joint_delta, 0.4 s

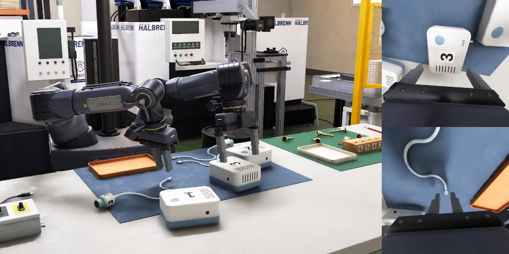R joints 2 81 75 59 -72 92 -67, 543 73 54, -14 22 -96, -84 -54 0, 25. L joints 32 63 75 66 -85 90 46, 633 269 94, 20 6 -98, -30 95 0, 110. Torso joints 482. Camera 1726 -245 466, -92 31 -24, 32 95 0

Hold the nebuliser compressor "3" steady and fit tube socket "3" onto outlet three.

R514536494534465467536500 L518528482520482463514500 T502
